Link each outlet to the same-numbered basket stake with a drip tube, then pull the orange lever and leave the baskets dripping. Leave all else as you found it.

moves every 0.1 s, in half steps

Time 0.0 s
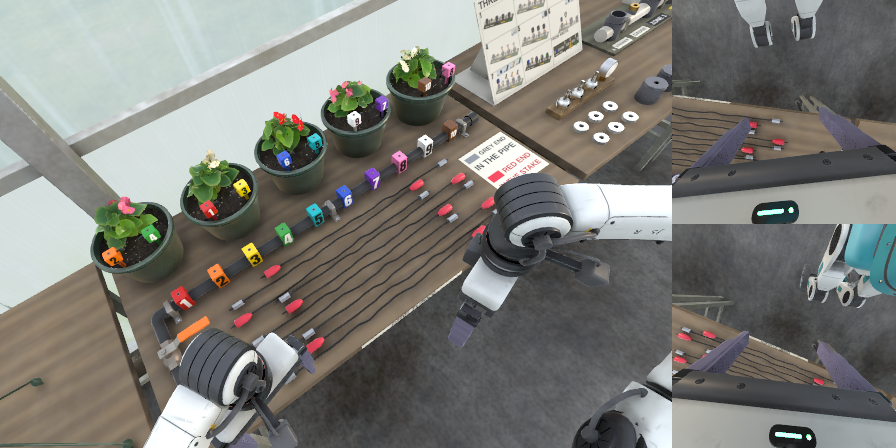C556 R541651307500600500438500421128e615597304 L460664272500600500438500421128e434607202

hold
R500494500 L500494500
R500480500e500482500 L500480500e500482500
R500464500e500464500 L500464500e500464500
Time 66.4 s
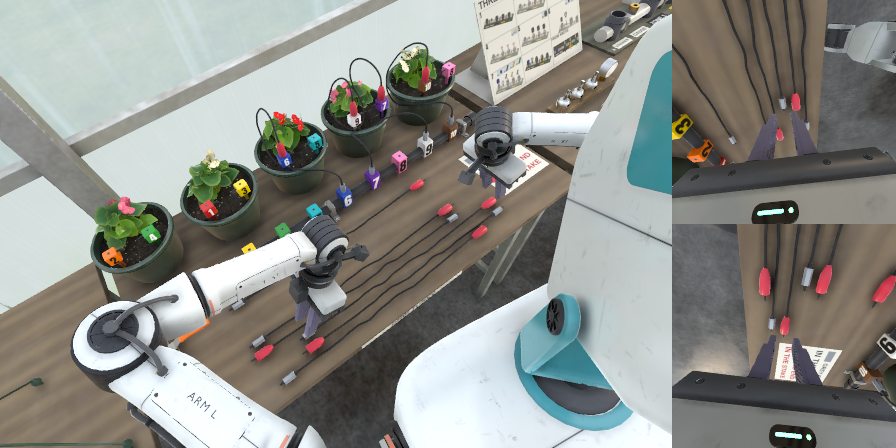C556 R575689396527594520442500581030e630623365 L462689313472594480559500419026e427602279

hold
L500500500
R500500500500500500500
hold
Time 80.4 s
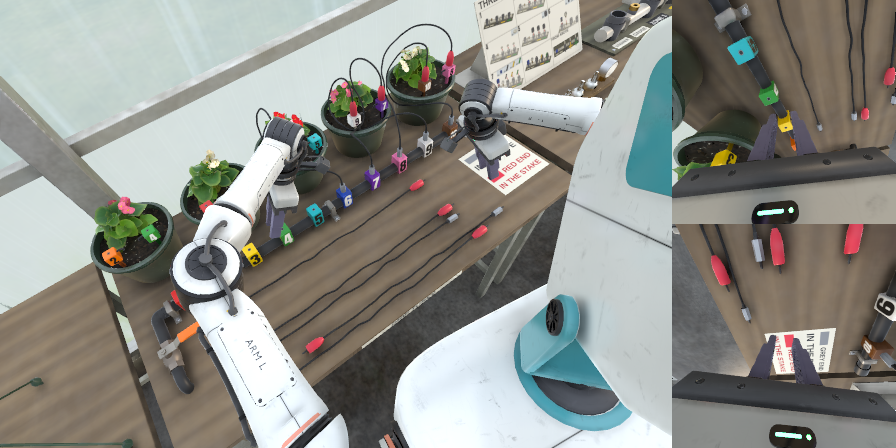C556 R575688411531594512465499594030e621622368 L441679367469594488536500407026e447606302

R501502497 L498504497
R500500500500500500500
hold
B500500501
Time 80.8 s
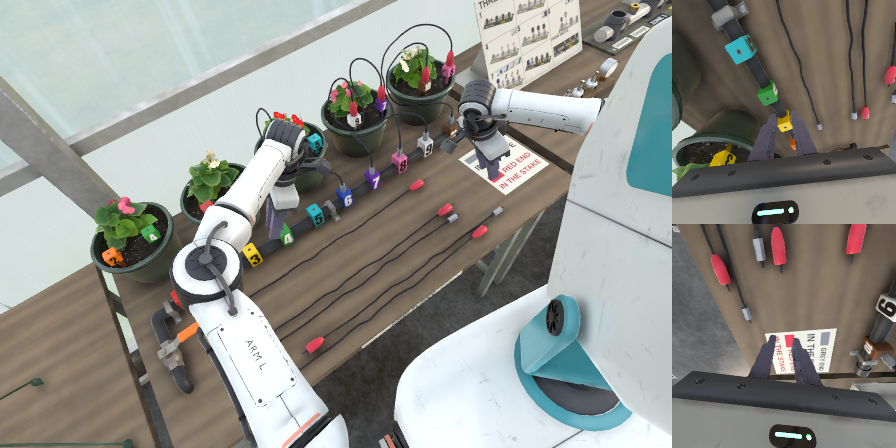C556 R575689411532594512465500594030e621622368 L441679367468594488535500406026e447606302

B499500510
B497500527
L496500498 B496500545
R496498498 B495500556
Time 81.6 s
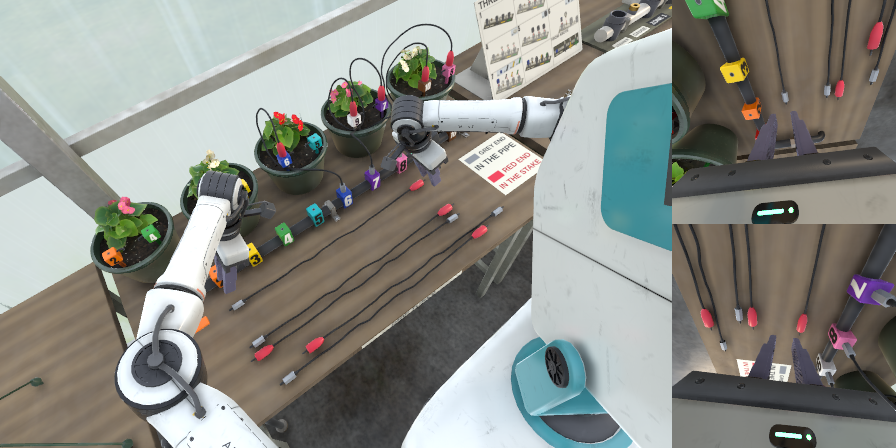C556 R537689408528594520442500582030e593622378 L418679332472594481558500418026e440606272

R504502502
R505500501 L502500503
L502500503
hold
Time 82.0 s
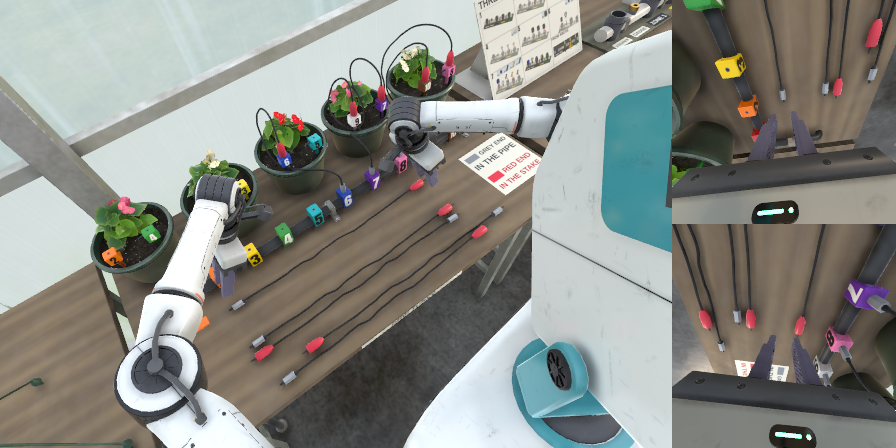C556 R537689408528594520442500581030e591622379 L418679331472594480558500419026e440606270

hold
hold
hold
R481502523 L500538500
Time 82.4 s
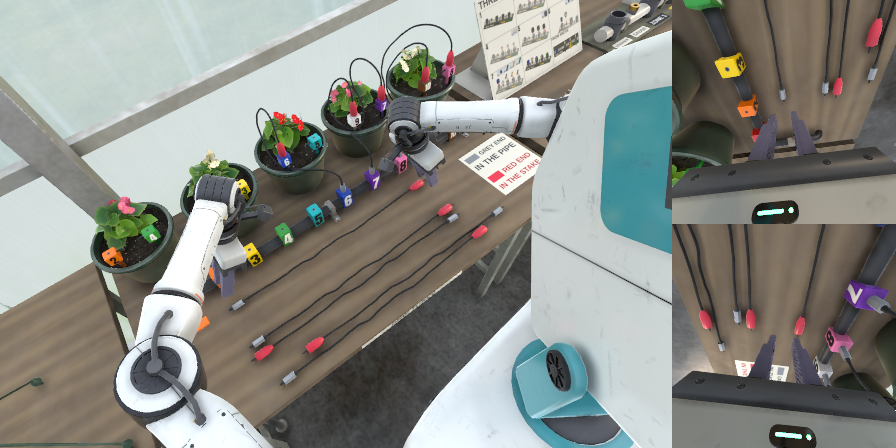C556 R537689409528594520442500581030e591622379 L418680331472594481558500419026e440606270

R464502542 L502570499
R471502531 L500556500
R490500511
hold
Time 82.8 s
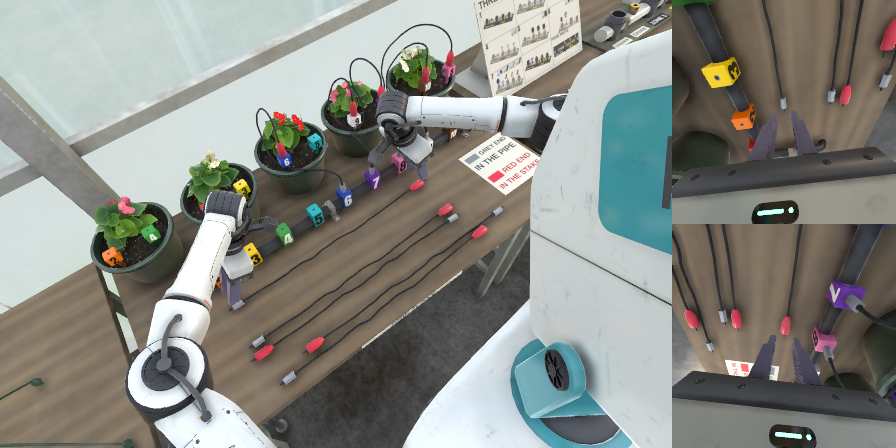C556 R532689414528594519442501581030e584622378 L418689331472594480558500419026e440611271

hold
hold
L500500500500498500500
hold
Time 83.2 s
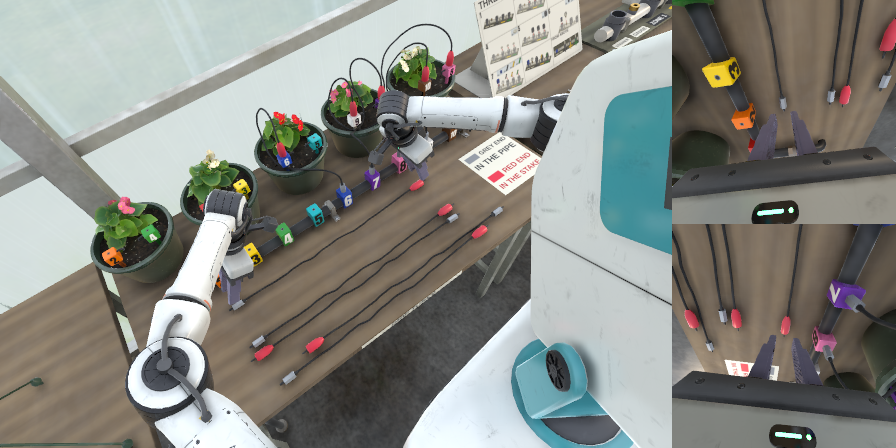C556 R532689414528594520442500581030e585622378 L418689331472594480559500419026e440611271

R500514500 L500514500
R500540500500498500500 L499542498
R500556500 L499558498
R498554501 L500556500
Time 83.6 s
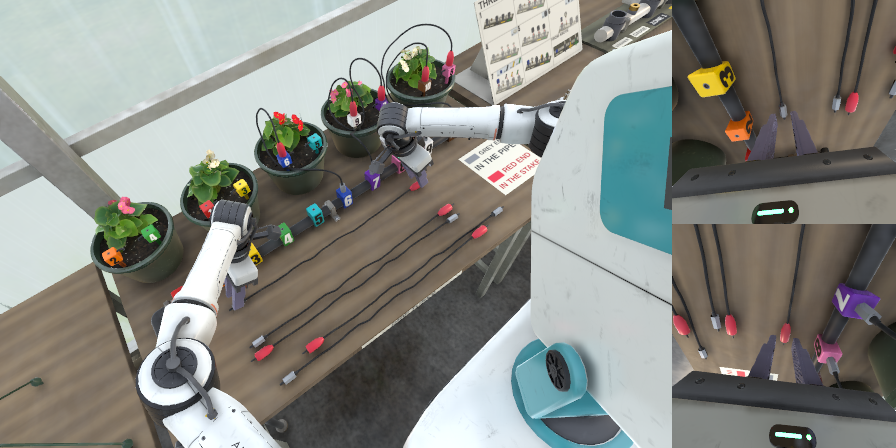C556 R532698414528594520441500581030e584625378 L418698331472594480559500419026e440615271

R497544499 L500544500
R499532498 L500532500
R500520500 L500518500
hold
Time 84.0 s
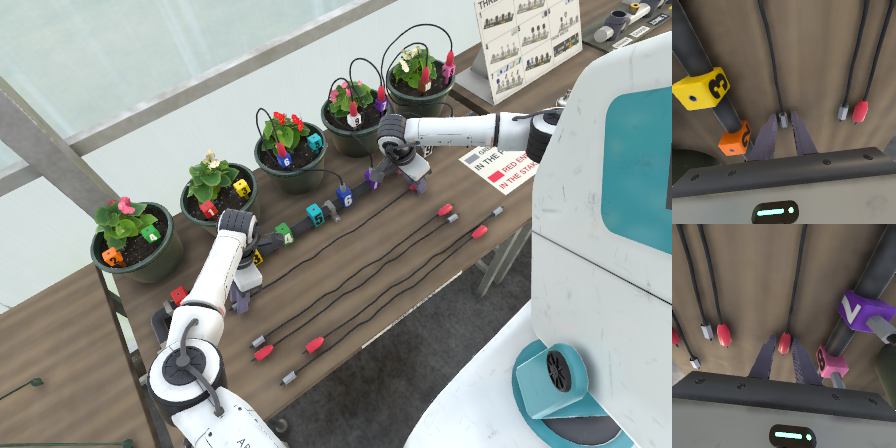C556 R532703414528594520441500581030e583628377 L418704331472594480559500419026e441619272

hold
hold
R501504502500500500470 L498504501500500500474
hold
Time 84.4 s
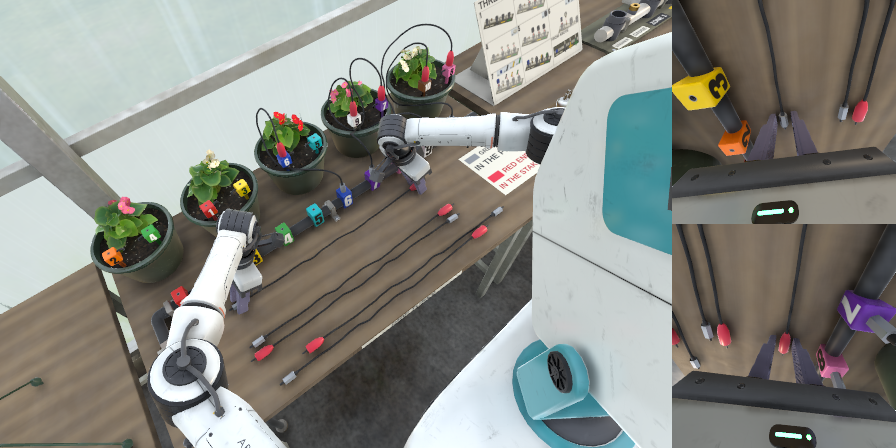C556 R532703414528594520441500581030e583628377 L418704331472594480559500419026e441619272

hold
hold
hold
hold
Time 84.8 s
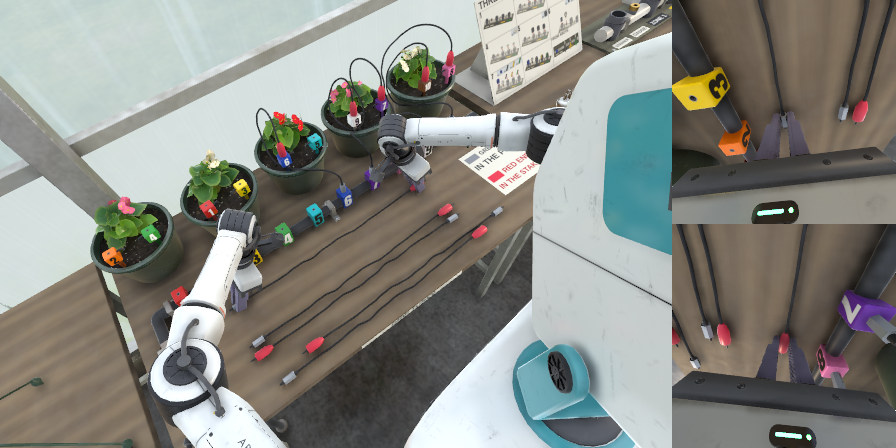C556 R532703414528594520441500581017e583628377 L418704331472594480559500419013e441619273

hold
hold
R493478504500502507500 L498486501506496494500
R485450506496506516500 L498466501513494490500
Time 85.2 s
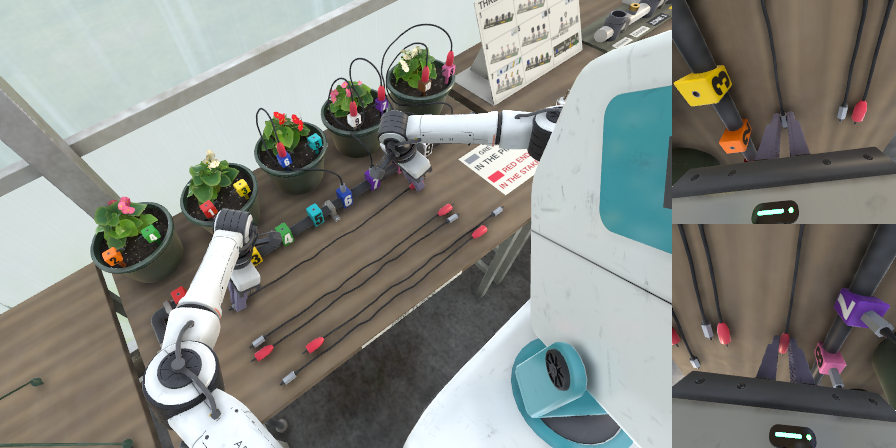C556 R531700414524595519442498581017e584628378 L418702331475595482560501420013e440619271

R470422504495510526500 L499444503521492485500
R459410501493512532500 L500436504526490480500
R446406499491514533500 L498432508529490478500
R438412497490514534500 L499432510529490478500
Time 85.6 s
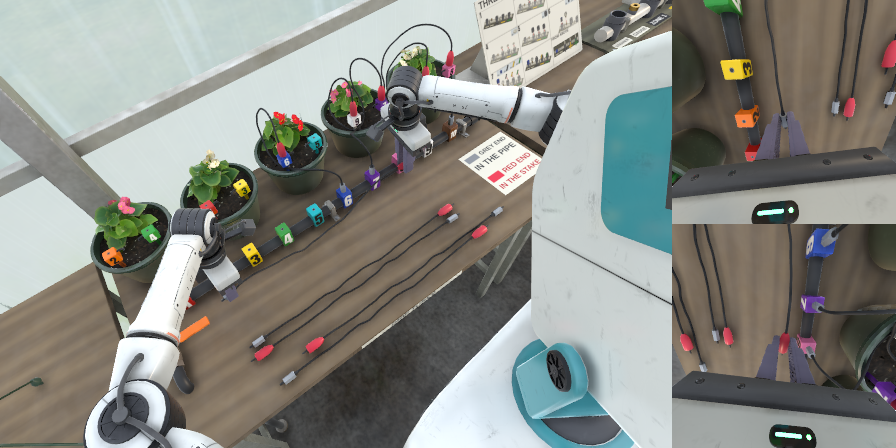C556 R522683415506599513450491586017e589621379 L418689332487599498566507425013e433612259

R428418491491512536500 L499430510527490479500
R421420488492514535500 L498428513527490479500
R417426484492514535500 L500430516527490479500
R411432482492514535500 L498430517527490479500
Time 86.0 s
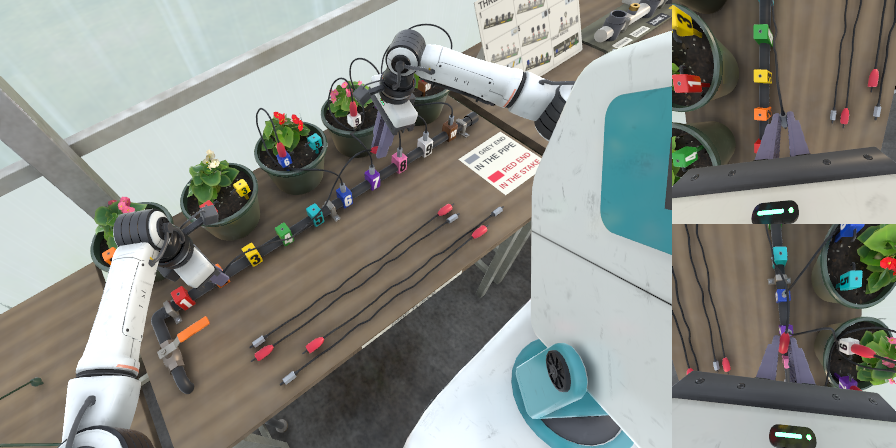C556 R505666412480598508463485592017e586617378 L418674335502598519573511432013e428609248

R406440478492512535500 L500430521529488478500
R404442478492512535500 L501430525529488478500
R402446474491514536500 L501432530527490479500
R401452472491514536500 L502438538527490479500
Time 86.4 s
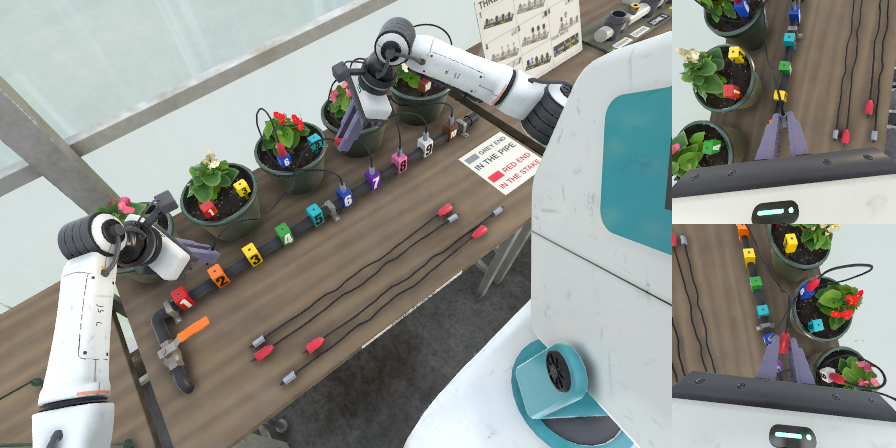C556 R482651406454589504478484596017e580616378 L418656341516589542581513442013e426609241

R399460473492514535500 L509460551527490479500
R396462473492514535500 L512488560530490480500
R395468471492512535500 L513520555530490480500e495540487
R396472468492512535500 L514544543529490478500e494550478
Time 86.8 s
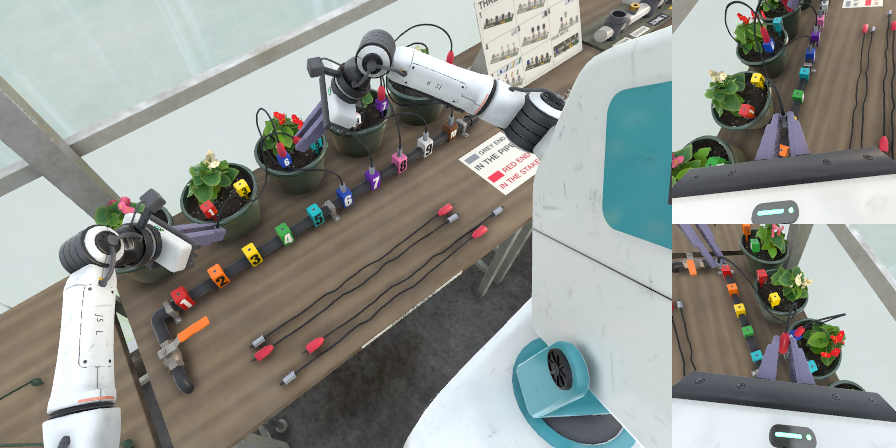C556 R459643400433574505492486599017e572618376 L420656353525574562587511451013e425614241

R395480466493514536500 L515556533529490478500
R396488468492514537500 L513562527528490481500
R396494468491514536500 L513558522530488480500
R401508470492514535500 L513558518529488478500
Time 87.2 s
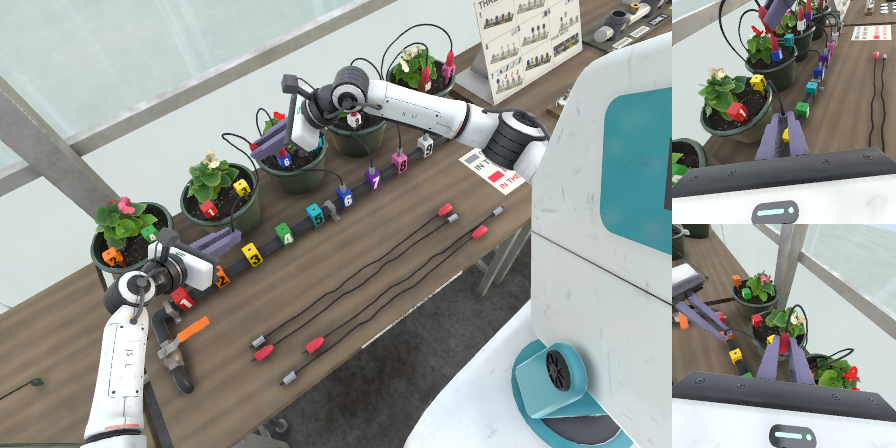C556 R436641393417555509505492600017e563625373 L424669359530555578592506461013e425628235

R411528471494512534500 L508558514527490479500
R427544478493512532500 L507554512525492483500
R454548488495510526500 L508544509520492486500
R480542493497508518500 L506530506515494489500
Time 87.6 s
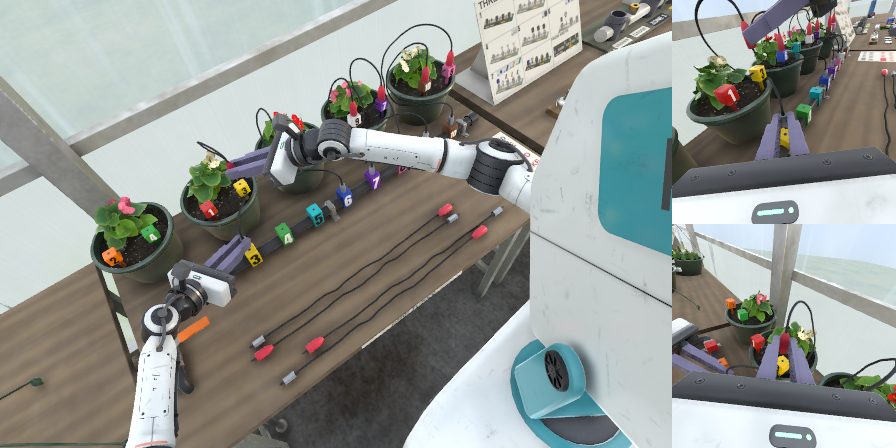C556 R422650389408537514515499599017e557636368 L425680361530537588594500467013e429644231

R496524498499504510500 L502514503
R500508500 L500504500
L500500500500500500500
hold
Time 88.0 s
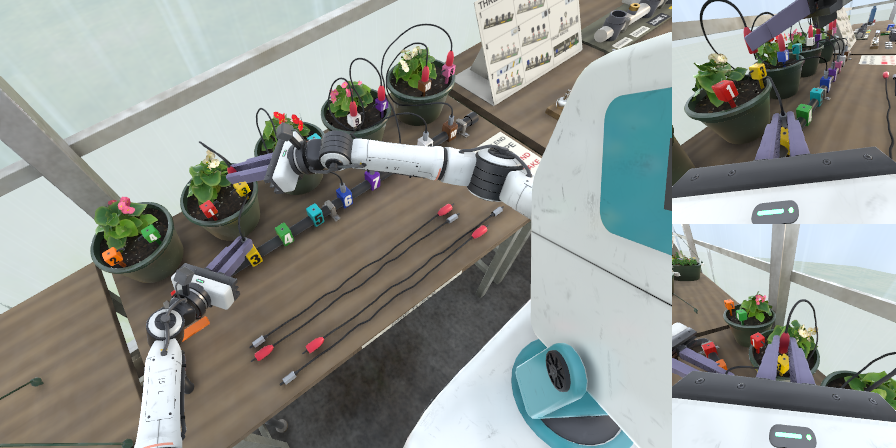C556 R422652389407534515516500599017e558640367 L425681361530535589595500468013e430647231

hold
R500506507 L498508501
R501512513 L494516501502500499500
R501516509499500498500 L495518503
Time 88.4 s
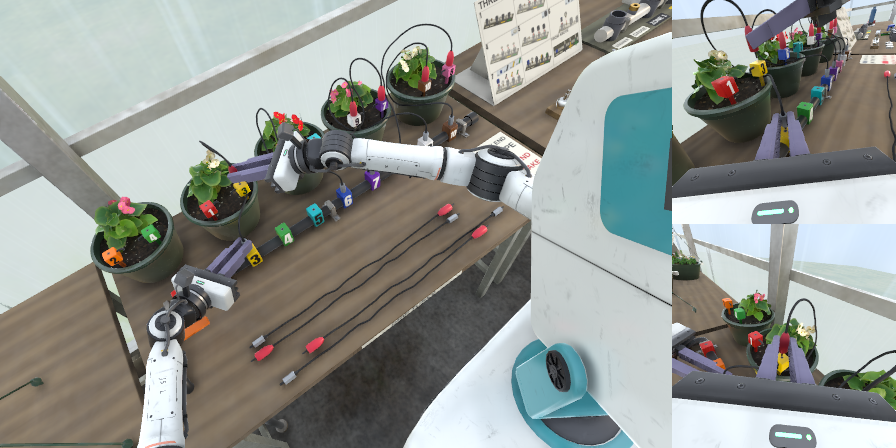C556 R422653390407534515515500599017e558640367 L424682361530534589595500468013e430649232

R500516504 L498514501
R498512501 L501510502
R497512499 L501510502
R500518500 L501516502
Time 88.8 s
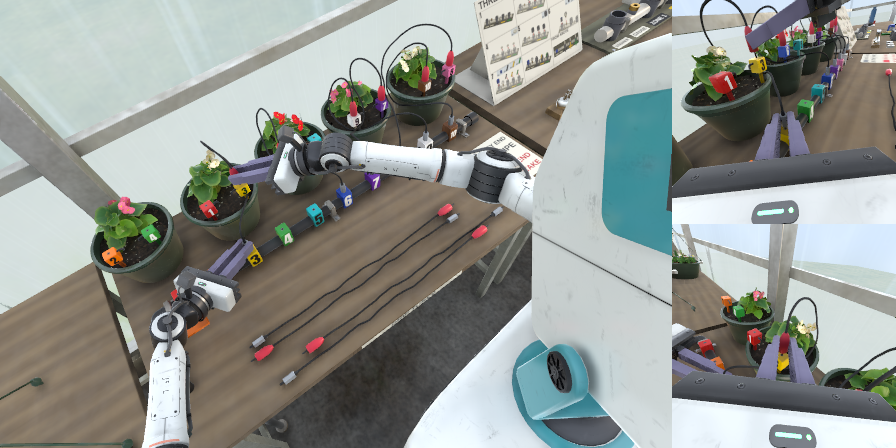C556 R421656390407534515516500599017e557641366 L424685362530533589595500468013e431650233

R503522501 L501522497
R503520501 L501522497
hold
hold
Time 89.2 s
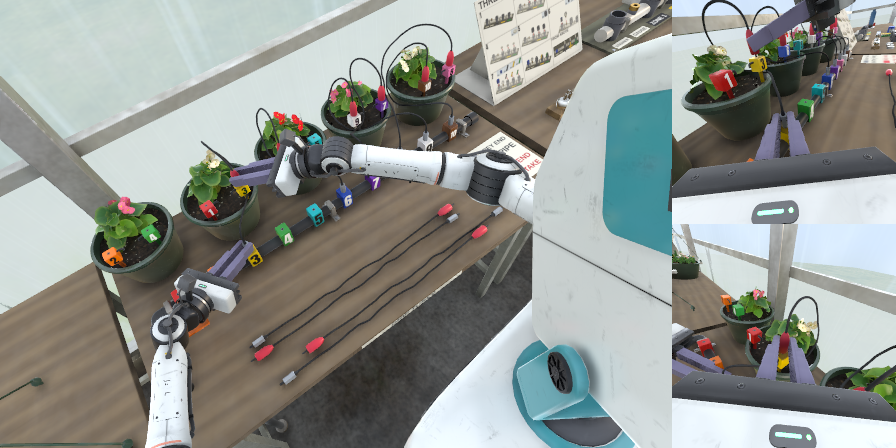C556 R421657390407533515516500599017e557642366 L424685362530532590595500468013e432651233

R504534500 L501538497
R504558500 L500558496
R507572500 L499572494
R507576500 L499580494
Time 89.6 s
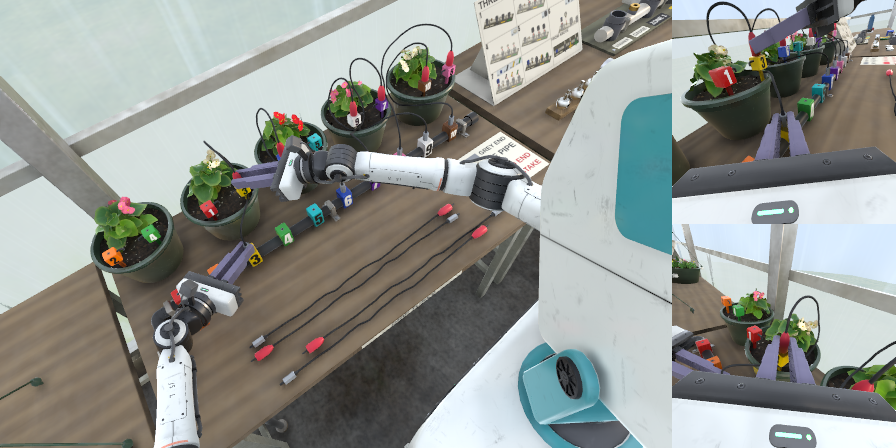C556 R422658390405528516516499599017e558645365 L424687362530528591595501468013e434654234

R505578501 L499580494
R501576502 L499576494483502503500
R497556502 L500558496
R493536504 L501534497
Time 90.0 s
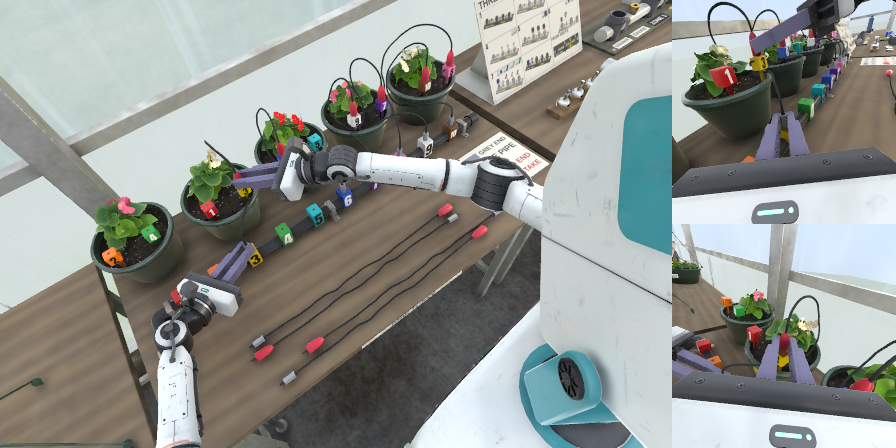C556 R422658390405529515516499599017e559645365 L424687362531528591595501468013e434655234

R493518504 L502516499
R498506501 L500502500
R498502501 L500500500
L502498499
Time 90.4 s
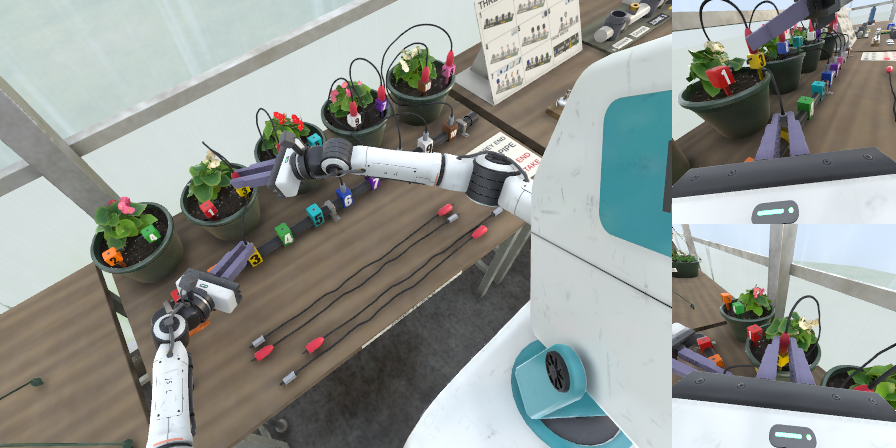C556 R421658390407534515516500599017e557643366 L424687362531533589595500468013e432652233

hold
hold
L500500500500500500500
hold
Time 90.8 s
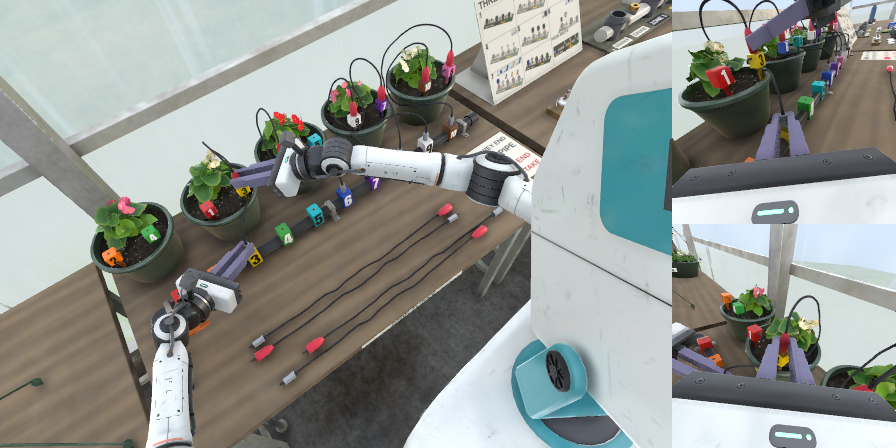C556 R421658390407534515516500599017e557642366 L424687362530534589595500468013e432651233

hold
hold
R500502500499500498510 L500500500500500500517
R500502500499500498509
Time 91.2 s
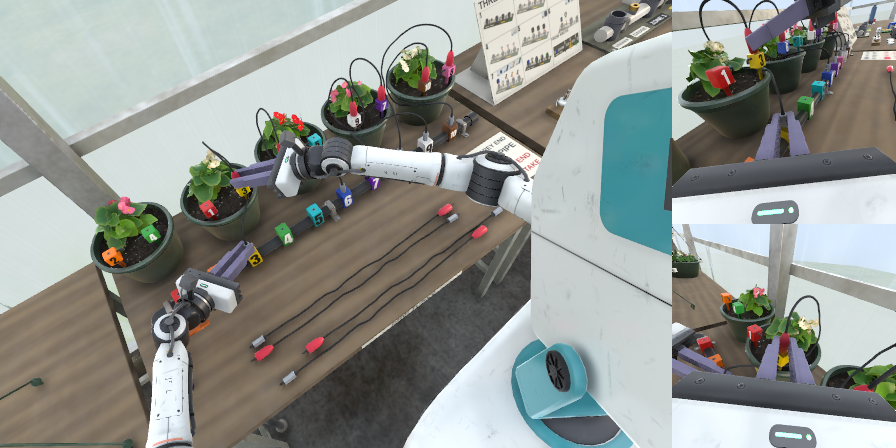C556 R421658391407534514515500599017e557642366 L424687362530534589595500468013e432651233

hold
hold
hold
hold
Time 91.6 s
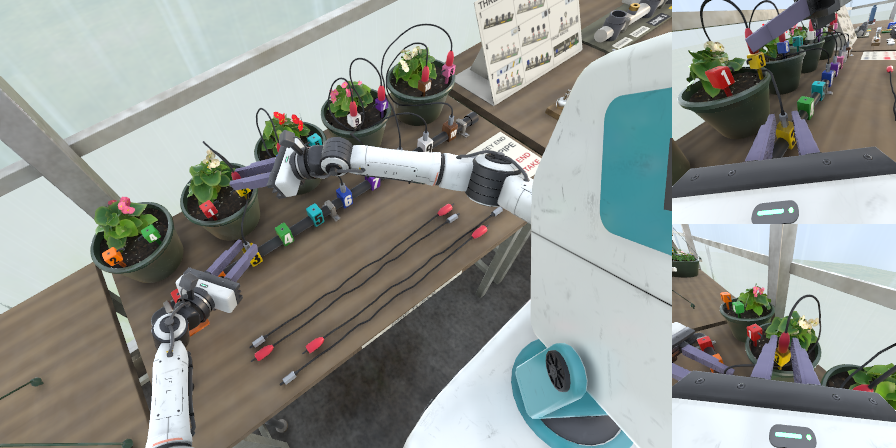C556 R421659391407535514516500599026e557642366 L424687362530534589595500468030e432651233

R506496499 L498498492
R524490498 L493492476
R548488495501498497500 L491486464498500501500
R569496492504496491500 L493484460492504507500
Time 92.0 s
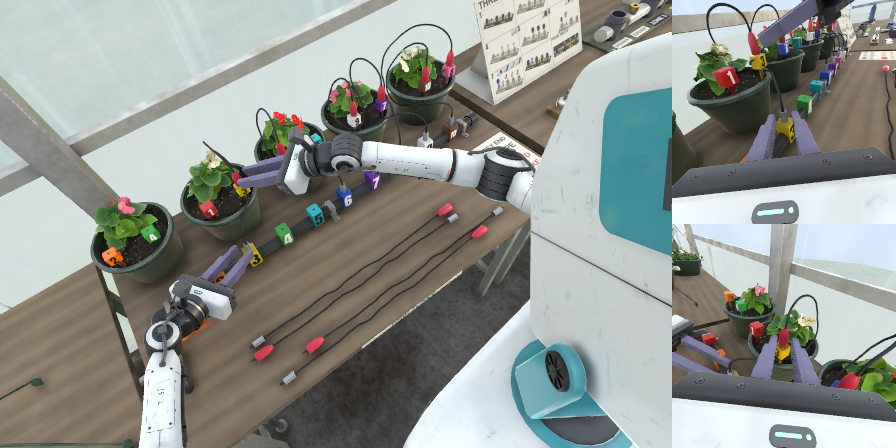C556 R429657390408536514515499599026e563643368 L423685356530535589595501468030e431650229

R587506491505492481500 L500484461484508512500
R603512493505488474500 L510484457477508516500
R610514494507486468500 L518486452473510518500
R613518495509486464500 L526488453473512521500
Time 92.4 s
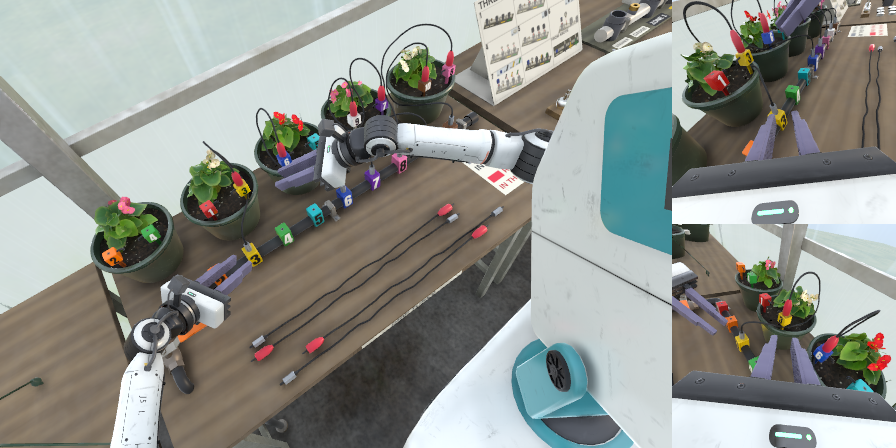C556 R451659388416553510506492599026e579639375 L425681347530554579592507461030e426639222

R614520496508486463500 L529492455471512522500
R616522497507486464500 L532494456470510520500
R616520497507484464500 L534494459472510519500
R616520497507484464500 L537494460473512521500
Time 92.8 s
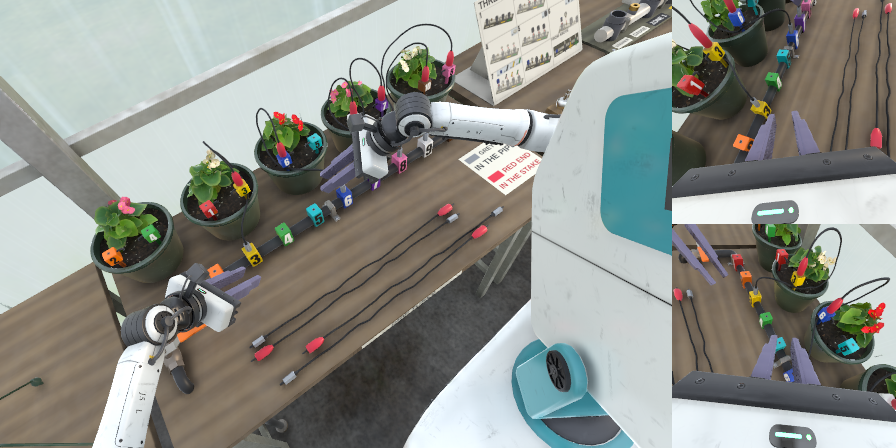C556 R473663388430571506495486599026e594632377 L432680338526571565587511453030e424628220

R616520497507486464500 L537496460470512520500
R617520499508486463500 L538498462470510520500
R617520501508484463500 L541498462471510522500
R618522500507484464500 L541500462471512522500
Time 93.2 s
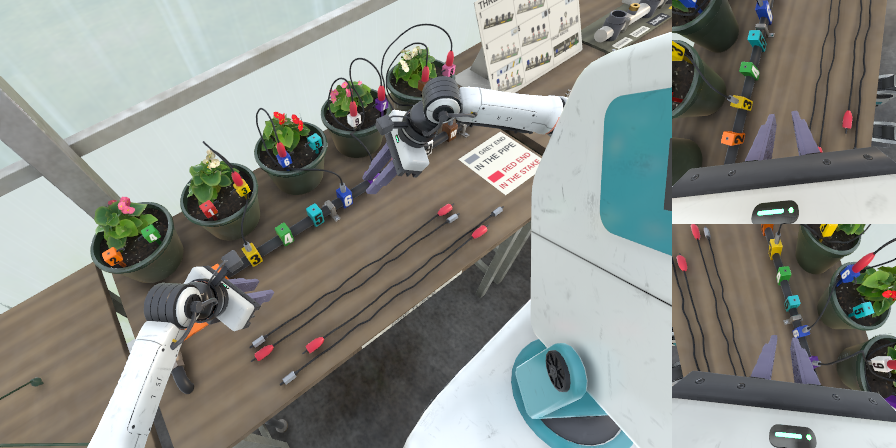C556 R499667387450587505481483597026e605626377 L440679329518587546581513443030e423621223

R618522500507486464500 L541500462472512519500
R617524501508486463500 L542502464472510519500
R617522501509486464500 L542504464470510520500e505468548
R618524503508486465500 L540506465470510520500
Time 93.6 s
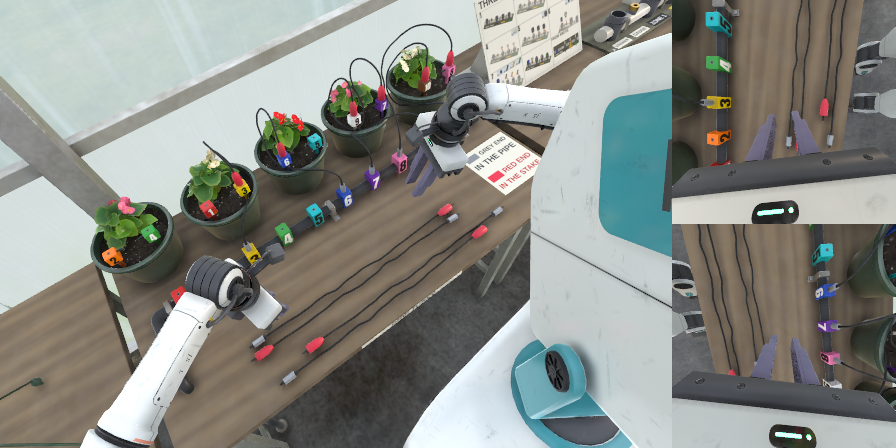C556 R528673388477597508465484592026e615623375 L450680320504597522573512433030e424615232

R619526502507486464500 L540506465472510519500
R618526503507486464500 L540510465473512521500
R615526502507486464500 L538512466471512522500
R615530502508486463500 L538516466470510520500
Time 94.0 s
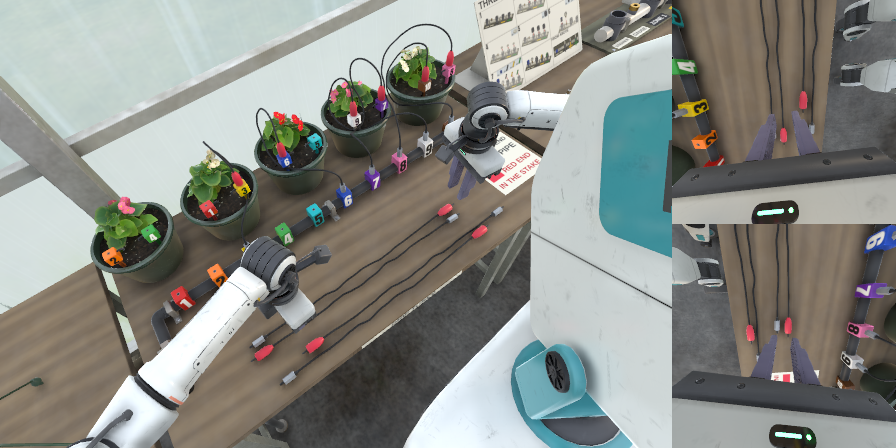C556 R553678388502599512452490587026e625622372 L458682313489599501566508425030e427610245

R611534504509486464500 L535520468472510519500
R604536504508488465500 L531526473473510518500
R590534503505490469500 L524528477475508517500
R567532503505492476500 L515524482480506514500
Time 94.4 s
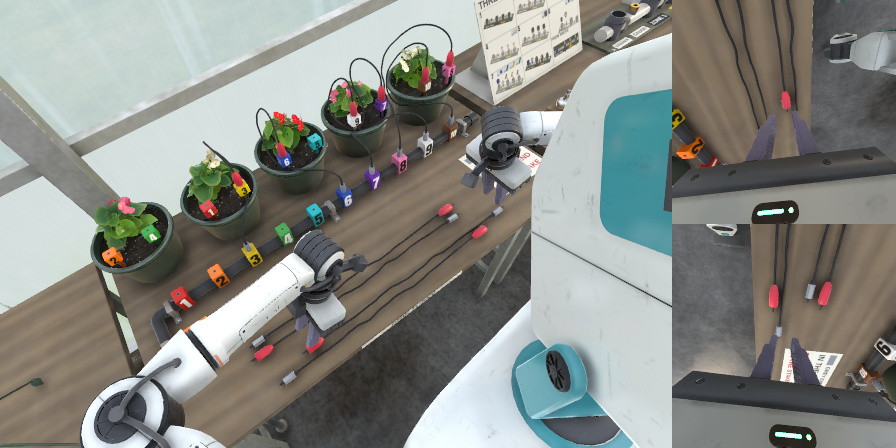C556 R575686389524595518443498582026e633622367 L464687307475595483560501420030e433610260

R542524501503494485500 L507516489489506509500
R518512499 L502508496
R504502500
hold
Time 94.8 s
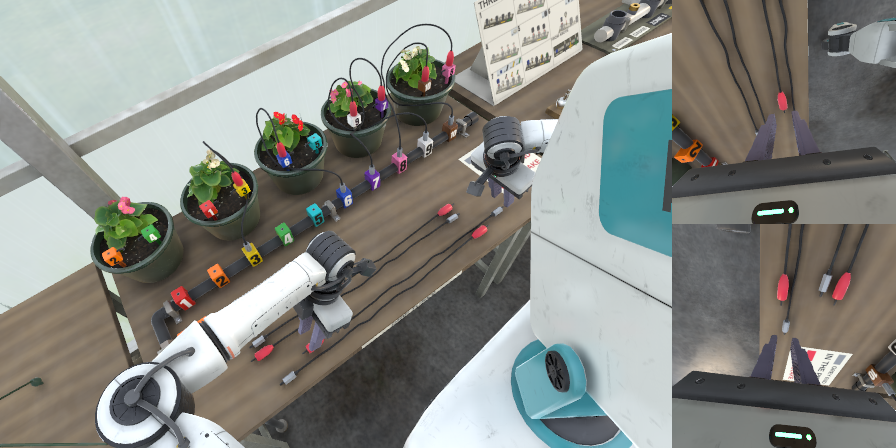C556 R579688389528594520441501581026e634623366 L465689306472594481558501419030e435611264

hold
hold
R500530500503500501500 L498528501498498501500
R500558500e498504501 L496556505
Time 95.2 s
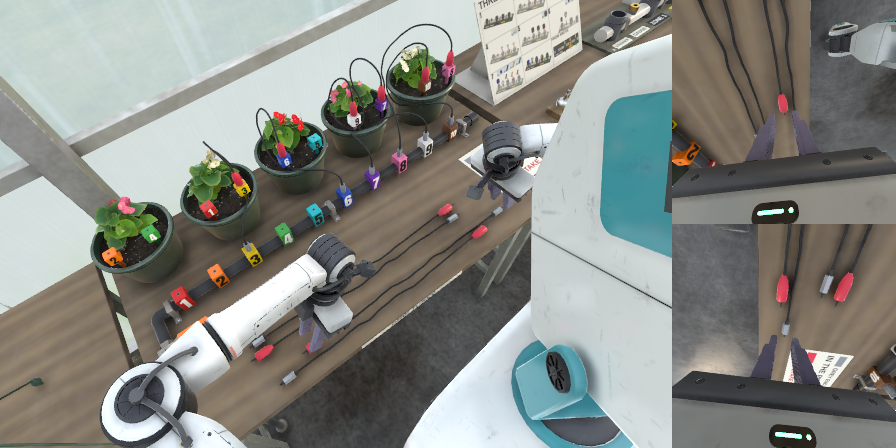C556 R579693389528594521441500581026e634623366 L465693306472594480559500419030e435612264

R500564500 L498562504
R498550501 L498550501
R499532498 L498530504
R500514500 L497512506
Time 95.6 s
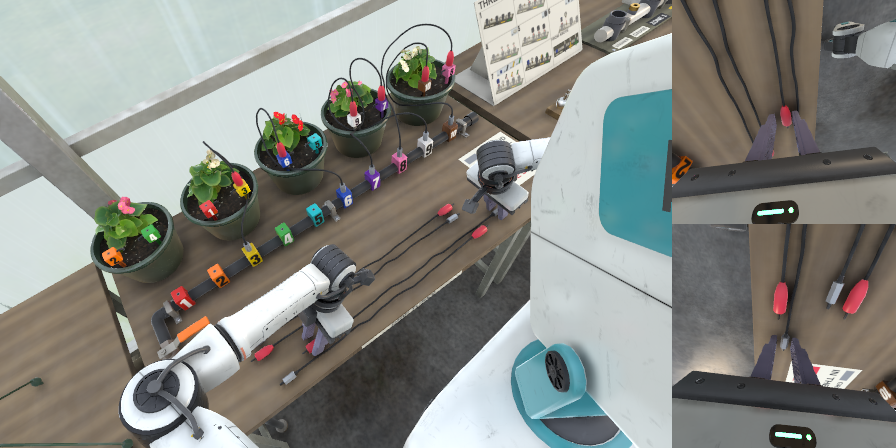C556 R579702389528594521441500581026e633625367 L464702307472594480559500419030e436618266

R500510500 L496510505
R500512500 L498514501
L500510500499500498500
hold
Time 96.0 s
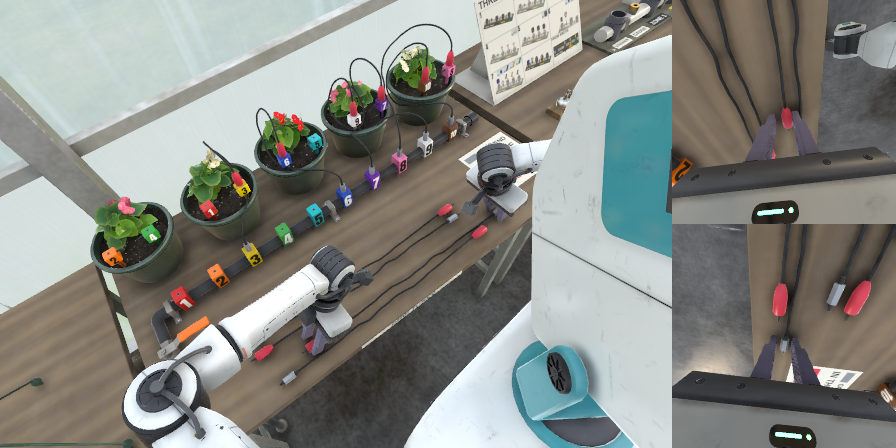C556 R579703389528594521441499581026e633625367 L464704307472594479559500419030e436619266

hold
R500504500498500501474 L500504500500500500470
hold
R500504500500500500500
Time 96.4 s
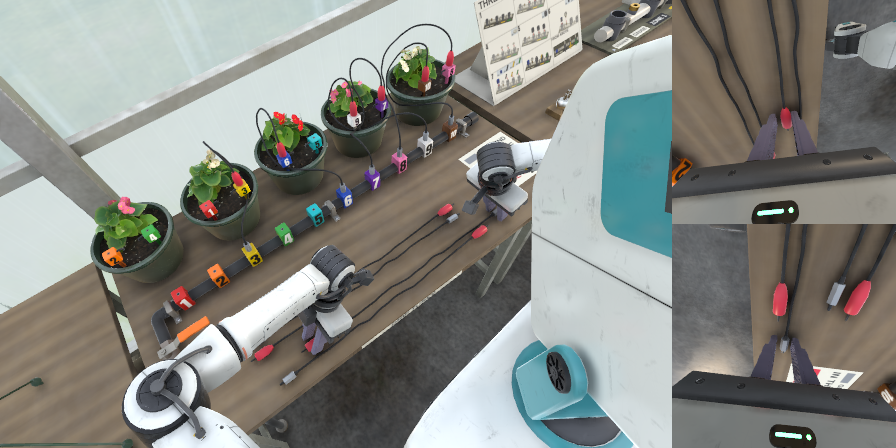C556 R579703389527594520441500581026e633625367 L464704307472594480559500419027e436619266

hold
hold
hold
hold
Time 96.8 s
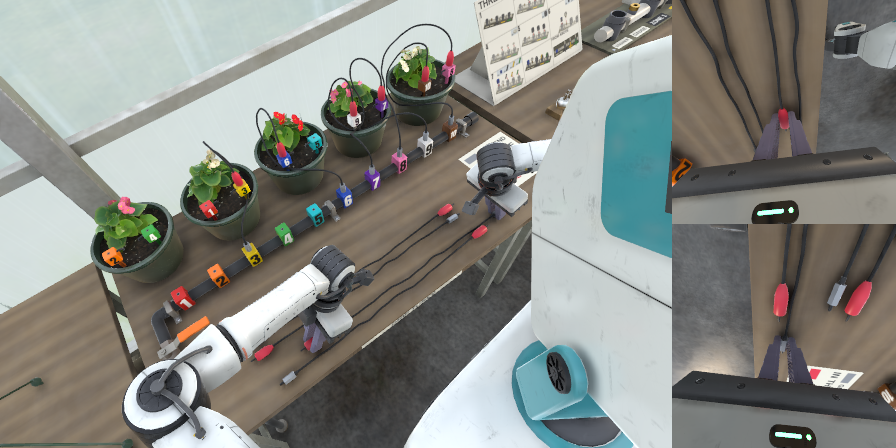C556 R579703389528594520441500581013e633625367 L464704307472594480559500419017e437619266

hold
R488478500498502508500 L497482502507496496500
R475452496496504516500e508492493 L492456507515490494500e481470467
R456426491493508523500e510480497 L485432514523486491500e471458450
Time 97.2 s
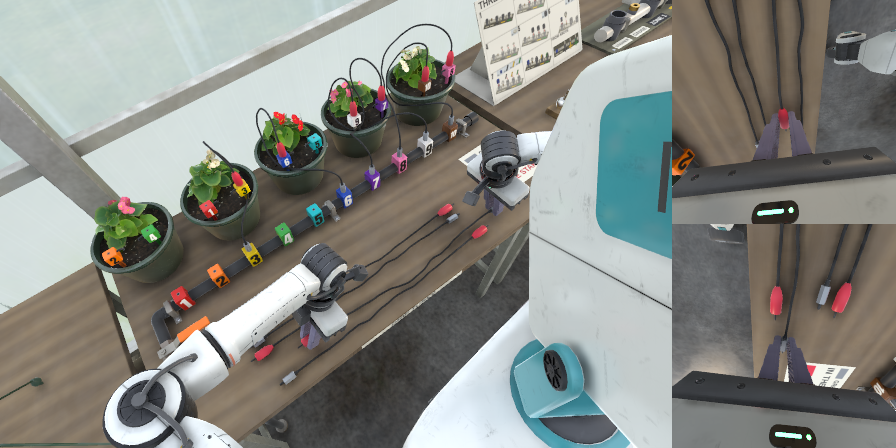C556 R575697388521596518443497582013e635624366 L463697309476596486563504422017e434616262

R438416490490510527500 L475418521528484488500
R421416488489510529500 L466416525530482487500
R411426487490508531500 L458422527530482487500
R405432488490510531500 L453424530531482489500
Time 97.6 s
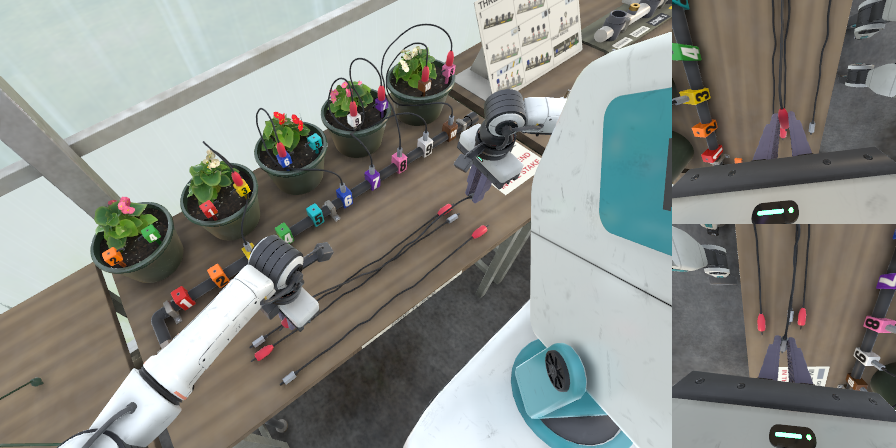C556 R560681386502599511450492586013e632621368 L456681313485599503572513432017e428609247

R401438488490510531500 L449428532531482489500
R395446487490508531500 L441432534531482489500
R392452486489508532500 L437436535531482489500
R391458487489510532500 L434440538531482489500
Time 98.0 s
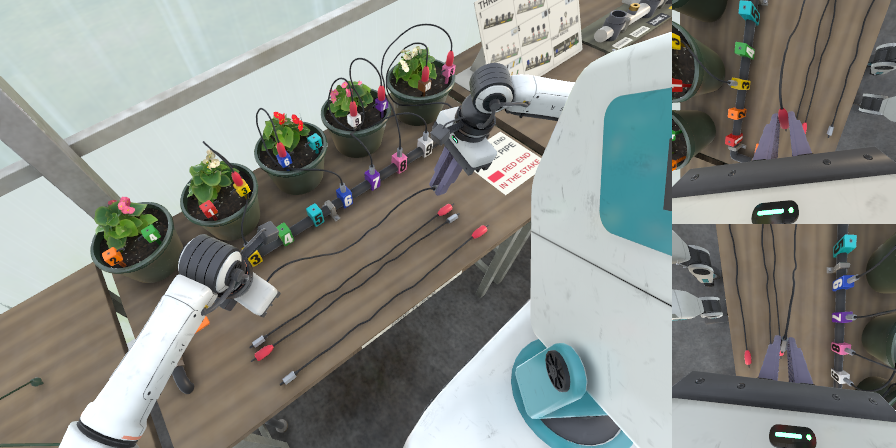C556 R534667383476597502460488591013e623620372 L442664322493596527583521449017e425607233

R388460487490510531500e453496518 L431442540531482489500
R386466488490510531500 L426448541532482488500e497500460
R385470489490510531500 L424452540532482488500e498504464
R384476487490508531500 L423454543532482491500
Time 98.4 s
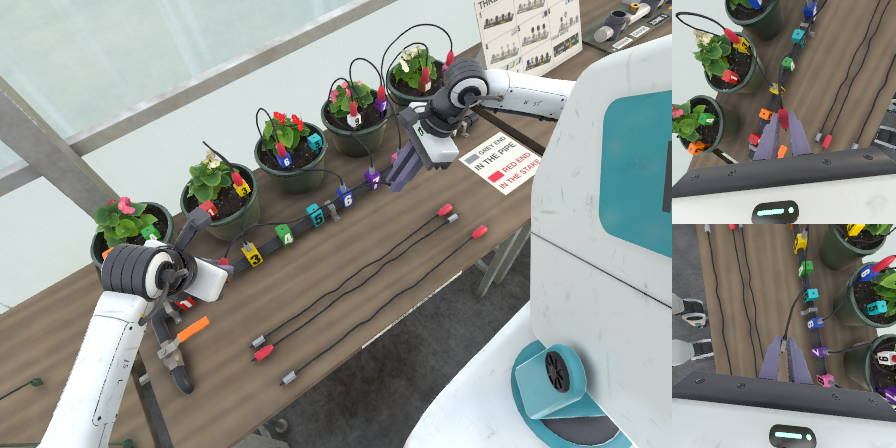C556 R509660380455589498470487594013e612620376 L425653331496588548591523466017e424608225

R384482487491508533500 L423460543532482491500
R385488489490510534500 L419462543532482488500
R385492489489510532500 L417466544532482488500
R383498490490510531500 L415472545532482491500
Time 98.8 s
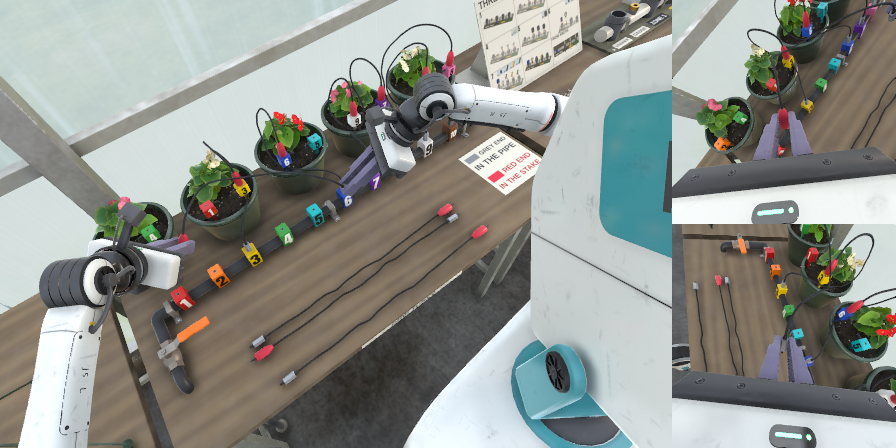C556 R483657377435576495479489597013e600625378 L407645341496574567597520484017e423611223

R385506489491510533500 L416476547532482491500
R387516489491510533500 L416482547531482489500
R390526490491510533500 L414490548532482488500
R397542490490510531500 L415500549533482490500
